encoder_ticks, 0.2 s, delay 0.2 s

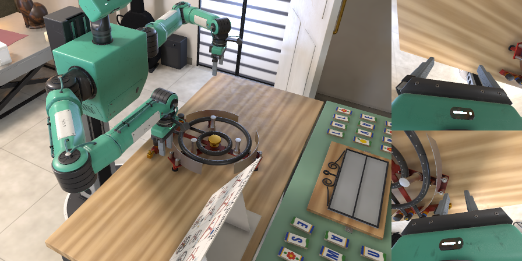R joints 91 44 -84 129 94 -95 85, 427 -151 144, 1 -1 -100, 1 -100 1, 38. L joints 91 99 -78 133 -81 99 -135, 343 457 172, 0 0 -100, 18 -98 0, 110. Torso joints 555. Base. Camera 968 -973 1006, -36 70 -62, 88 48 3
3078,2552,1094,3517,3113,963,3011,38,3085,3169,1155,3557,1121,3177,517,110,555,0,0,2048

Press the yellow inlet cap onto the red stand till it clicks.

3062,2700,1108,3477,3099,953,2822,38,3085,3169,1155,3557,1121,3177,517,110,556,0,0,2048
